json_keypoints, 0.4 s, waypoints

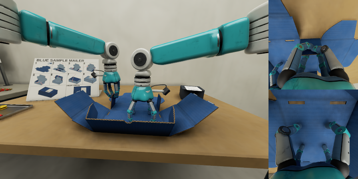R 491 -28 15, 0 0 -100, -65 76 0, 83, tips 0 -48 123, 49 0 123, 0 48 124, -47 0 123. L 615 111 62, 11 0 -99, 76 65 8, 2, tips 0 0 120, 9 0 122, 0 -15 123, -20 0 131. Base. Head 0 14. Camera 170 0 207, 97 0 -25, 0 -100 0
{"right": {"points": [491.2, -28.9, 135.4, 524.4, -67.5, 15.2, 457.6, 10.8, 15.6], "thumb": [0.0, -47.9, 123.2], "index": [48.9, 0.0, 123.4], "middle": [0.0, 48.4, 123.5], "ring": [-47.0, 0.0, 123.5]}, "left": {"points": [602.5, 111.2, 181.2, 623.5, 118.0, 62.8, 606.8, 103.8, 61.0], "thumb": [0.0, 0.2, 119.7], "index": [8.5, 0.0, 121.6], "middle": [0.0, -15.2, 123.2], "ring": [-20.2, 0.0, 130.8]}, "base": [0.0, 0.0, 0.000], "head": [0.001, 0.249]}

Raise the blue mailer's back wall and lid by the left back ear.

{"right": {"points": [491.3, -29.5, 124.2, 523.9, -68.9, 4.0, 456.9, 9.5, 4.4], "thumb": [0.0, -47.7, 123.2], "index": [47.7, 0.0, 124.6], "middle": [0.0, 48.4, 123.2], "ring": [-53.0, 0.0, 123.5]}, "left": {"points": [591.2, 113.4, 185.5, 611.2, 119.6, 67.0, 596.0, 106.7, 65.4], "thumb": [0.0, -6.5, 113.0], "index": [-3.6, 0.0, 114.9], "middle": [0.0, -1.3, 116.4], "ring": [-9.0, 0.0, 126.5]}}
